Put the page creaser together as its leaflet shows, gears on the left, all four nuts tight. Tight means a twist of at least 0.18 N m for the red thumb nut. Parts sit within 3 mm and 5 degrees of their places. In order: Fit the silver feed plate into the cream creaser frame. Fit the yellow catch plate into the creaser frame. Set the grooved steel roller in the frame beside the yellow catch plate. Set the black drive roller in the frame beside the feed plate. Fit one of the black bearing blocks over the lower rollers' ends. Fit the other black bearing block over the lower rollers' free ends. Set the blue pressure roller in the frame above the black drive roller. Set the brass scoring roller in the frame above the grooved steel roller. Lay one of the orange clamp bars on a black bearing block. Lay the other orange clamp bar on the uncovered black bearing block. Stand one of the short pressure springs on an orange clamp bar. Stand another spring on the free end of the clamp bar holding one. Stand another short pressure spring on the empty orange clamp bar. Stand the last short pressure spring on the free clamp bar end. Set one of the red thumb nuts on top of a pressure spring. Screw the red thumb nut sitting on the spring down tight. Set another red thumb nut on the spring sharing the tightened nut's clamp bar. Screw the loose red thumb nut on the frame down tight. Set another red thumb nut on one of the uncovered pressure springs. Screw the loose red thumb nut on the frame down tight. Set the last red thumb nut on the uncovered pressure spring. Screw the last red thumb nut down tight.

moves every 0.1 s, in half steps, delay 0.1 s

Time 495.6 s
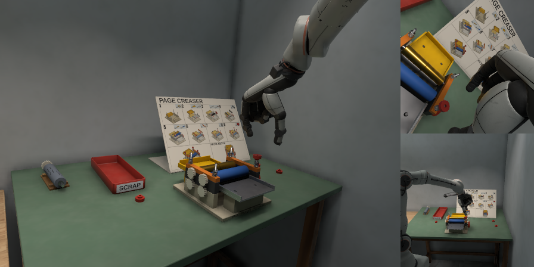C512 R551537431521596517437500578052t522516676i521617678m509561606r486557594l470555584e556445298

R508516499486470515500
R507518501485468513500
R507520501486470512500
R506526499484470511500
R506534499483470509500
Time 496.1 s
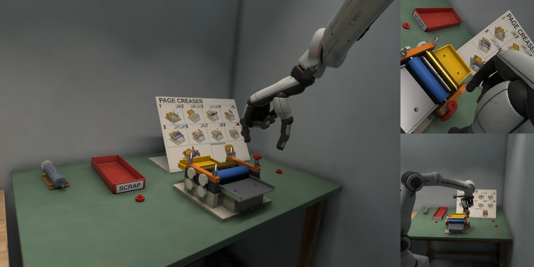C512 R552541430506599509417500556052t522516676i521617678m509561606r486557594l470555584e560449312

R504540501487478507500
R503542500492490504500
R502534497
R500514497
R500502497
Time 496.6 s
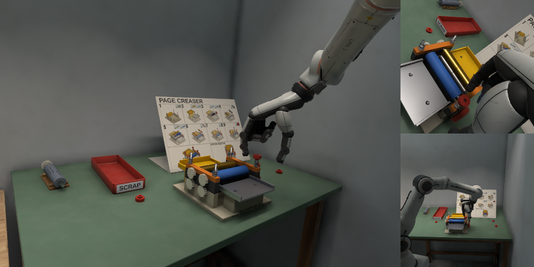C512 R553552430500600500409500542052t522516676i521617678m509561606r486557594l470555584e564456325

hold
hold
R527498498
R554498499502500501500
R556500496
